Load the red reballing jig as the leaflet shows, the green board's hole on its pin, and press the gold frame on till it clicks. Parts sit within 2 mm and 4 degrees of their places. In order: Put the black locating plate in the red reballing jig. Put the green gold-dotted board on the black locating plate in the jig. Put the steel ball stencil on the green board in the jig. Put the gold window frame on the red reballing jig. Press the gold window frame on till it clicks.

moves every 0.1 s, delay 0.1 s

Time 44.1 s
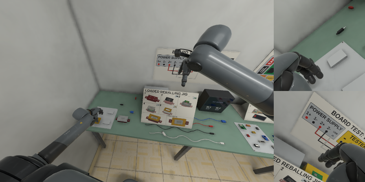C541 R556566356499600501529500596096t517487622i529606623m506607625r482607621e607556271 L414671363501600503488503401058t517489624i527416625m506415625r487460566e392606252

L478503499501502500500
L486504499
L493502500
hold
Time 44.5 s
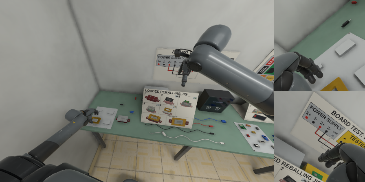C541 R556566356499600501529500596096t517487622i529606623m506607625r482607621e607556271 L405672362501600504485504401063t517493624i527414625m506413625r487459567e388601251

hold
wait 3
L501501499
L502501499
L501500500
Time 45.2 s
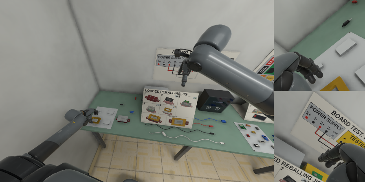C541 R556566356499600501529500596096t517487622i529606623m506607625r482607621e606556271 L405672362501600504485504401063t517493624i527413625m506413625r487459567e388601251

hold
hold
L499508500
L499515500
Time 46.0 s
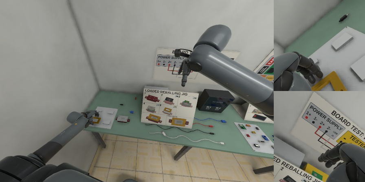C541 R556566356499600501529500596096t517487622i529606623m506607625r482607621e606556271 L405679362501600504485504401063t517493624i527413625m506413625r487459567e390603252

hold
L500501500
hold
hold
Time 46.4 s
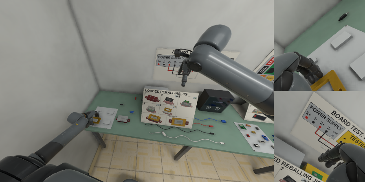C541 R556566356499600501529500596096t517487622i529606624m506607625r482607621e606556271 L405680362501600504485504401063t517493624i527413625m506413625r487459567e390604253

Li500502500m500503500
Lt500494500i499507500m500508500
Lt500491500i499510500m500510500
Lt500491500i500504500m500505500
Lt500502500m500501500
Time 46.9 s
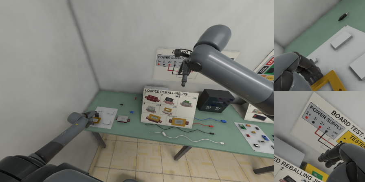C541 R556566356499600501529500596096t517487622i529606624m506607625r482607621e606556271 L405680362501600504485504401053t517489624i527420625m506420625r487459567e390604253

Lt500496499i500502499m500502499r500500499
Lt501490499i500506499m500506499r500500497
Lt501484498i499507499m500508498
Lr500500497
Lt501483498i499509499m500509498r500500497
Lr500500497
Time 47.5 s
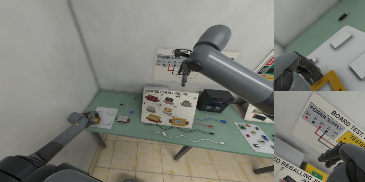C541 R556566356499600501529500596096t517487622i529606623m506607625r482607621e607556271 L405680362501600504485504401051t517488624i527420624m506421624r487459564e390604253

Lr500500497
Lr500500497
hold
Lr500499497
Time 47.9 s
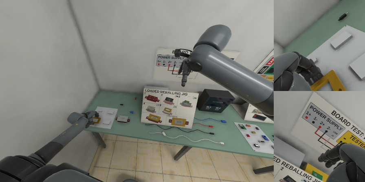C541 R556566356499600501529500596096t517487622i529606623m506607625r482607621e606556271 L405680362501600504485504401051t517488624i527421624m506421624r487459560e390604253

hold
L499499499
Lr500499499
L500499500
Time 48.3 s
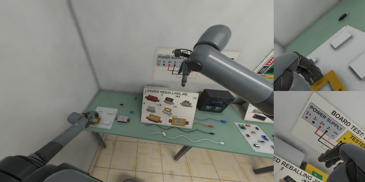C541 R556566356499600501529500596096t517487622i529606623m506607625r482607621e606556271 L405680362501600504485504401051t517488624i527421624m506421624r487458557e390604252

hold
hold
L500498500
L500495500
L500491500
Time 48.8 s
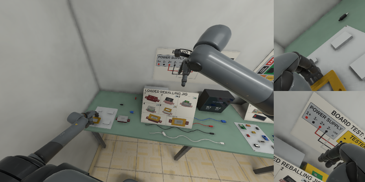C541 R556566356499600501529500596096t517487622i529606623m506607625r482607621e606556271 L405679362501600504485504401051t517488624i527421624m506421624r486458557e390604252

L501487500500501500500
L505486500500507500500
L510488500500516500500
L517490501499525500500
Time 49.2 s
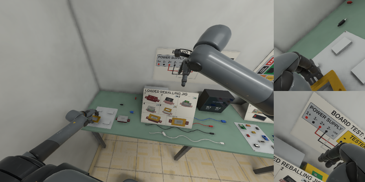C541 R556566356499600501529500596096t517487622i529606623m506607625r482607621e606556271 L406674362501600504478504403051t517488624i527421624m506421624r486458557e387601253

L522492502499531500500
L522494502500534500500
L522495502500535500500
L523495502500535500500
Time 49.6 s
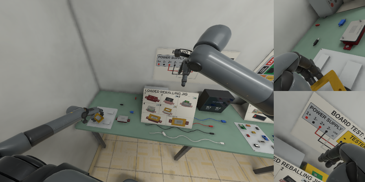C541 R556566356499600501529500596096t517487622i529606623m506607625r482607621e607556271 L415672362501600503436503423051t517488624i526421624m506421624r486458557e379585265

L524495501499535499500
L525496501499536499500
L525496502500536499500
L524498502500535500500
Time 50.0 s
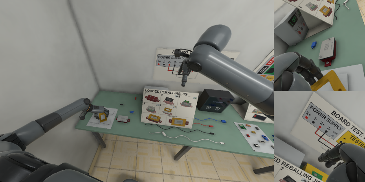C541 R556566356499600501529500596096t517487622i529606623m506607625r482607621e607556271 L425670363503600501406503466051t517488624i526421624m506421624r486458557e383587276

L524498501499535500500
L525498501499535500500
L525499501499535500500
L524499501500535500500
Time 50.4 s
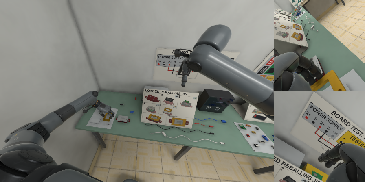C541 R556566356499600501529500596096t517487622i529606624m506607625r482607621e606556271 L435669364504600500402504519051t517488624i526421624m506421624r486458557e393591289

L524499502500535500500
L524500501500535501500
L524500501500535501500
L524500501499535501500
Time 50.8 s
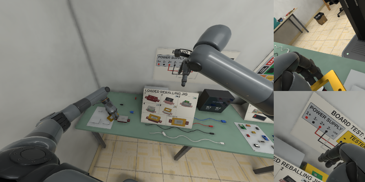C541 R556566356499600501529500596096t517487622i529606623m506607625r482607621e606556271 L446669364503600498425504566051t517488624i526421624m506421624r486458557e407592303

L525501501499535501500
L525502501500535501500
L524502501500535500500
L523503501500534500500
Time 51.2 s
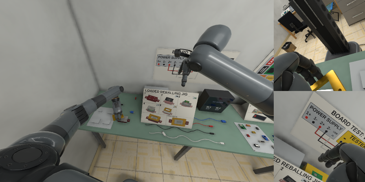C541 R556566356499600501529500596096t517487622i529606624m506607625r482607621e606556271 L456670365501600496470504595051t517488624i526421624m506421624r486458557e425592313

L522504501500531501500
L517505500501524501500
L511506500501516500500
L505504500500508500500
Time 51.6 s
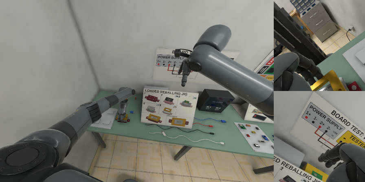C541 R556566356499600501529500596096t517487622i529606623m506607625r482607621e606556271 L464672365500600496511504599051t517488624i526421624m506421624r486458557e439591317

hold
hold
hold
L497503500501499499500
L494505501
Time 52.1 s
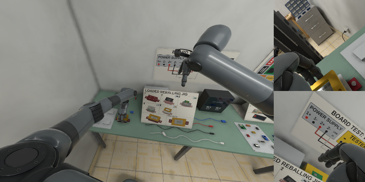C541 R556566356499600501529500596096t517487622i529606623m506607625r482607621e606556271 L465672365499600496515504599051t517488624i526421624m506421624r486458557e443591317

L495506501501499499500
L499505501
L500504500
L500502500
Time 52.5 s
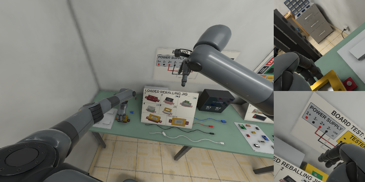C541 R556566356499600501529500596096t517487622i529606624m506607625r482607621e607556271 L463675366501600497514503599051t517488624i526421624m506421624r486458557e443591317

L500502500
hold
L500502500
hold
L500500500
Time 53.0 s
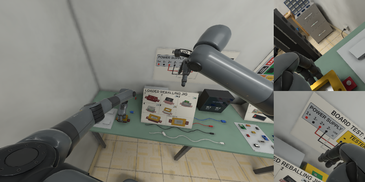C541 R556566356499600501529500596096t517487622i529606623m506607625r482607621e606556271 L463675366501600497514503599051t517488624i527421624m506421624r486458557e443591317

hold
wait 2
L500500500
hold
hold
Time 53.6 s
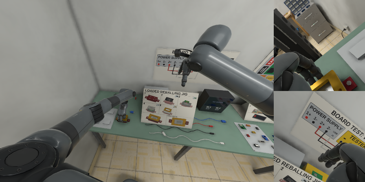C541 R556566356499600501529500596096t517487622i529606623m506607625r482607621e606556271 L463675366501600497514503599051t517488624i527421624m506421624r486458557e443591317

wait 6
Lt500491499i500505500m500505499
L500502500t500499500i500501500m500501500
Lt500501500i500499500m500499500
L499502500t500501500i500498500m500498500
Lt500502500i500498500m500498500
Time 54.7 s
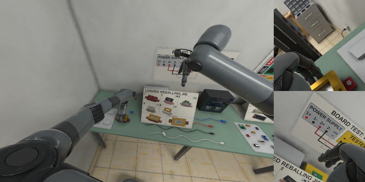C541 R556566356499600501529500596096t517487622i529606623m506607625r482607621e606556271 L463675366501600497514503599053t517489624i527420625m506420624r486458557e443591317

Lt500502500i500498500m500498500
Lt500504500i500496500m500496500r500501503
Lt500502500m500496500r500502506
Lr500502507
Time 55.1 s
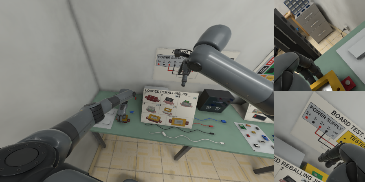C541 R556566356499600501529500596096t517487622i529606623m506607625r482607621e606556271 L463676366501600497514503599058t517492624i527417625m506417624r487458557e443591317

Lr500501506
Li500499500r500500504
hold
L500499500
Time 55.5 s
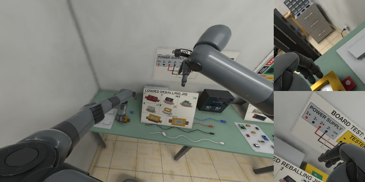C541 R556566356499600501529500596096t517487622i529606623m506607625r482607621e606556271 L463676366501600497514503599062t517493624i527414625m506414624r487460565e443591317

L500497500r500500501
L500494500
L500491500
L500490500t500495500i500505500m500505500
